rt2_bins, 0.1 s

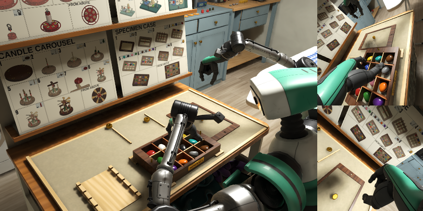R 579 -202 184, 2 1 -100, 100 0 2, 19, tips 15 23 124, 15 71 125, 6 43 74, -9 40 66, -21 39 59. L 418 146 109, 1 1 -100, -65 76 0, 31, tips 69 -64 105, 21 -126 112, 4 -93 127, -13 -65 115, -24 -45 89. Base. Camera -51 763 709, 60 -62 -50, -72 -70 1

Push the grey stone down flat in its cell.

0 128 128 128 128 128 128 204 128 128 128 128 128 128 128 128 128 128 128 128 128 128 128 128 128 128 128 128 128 181 129 128 128 129 126 126 128 128 128 128 127 127 128 123 124 128 128 128
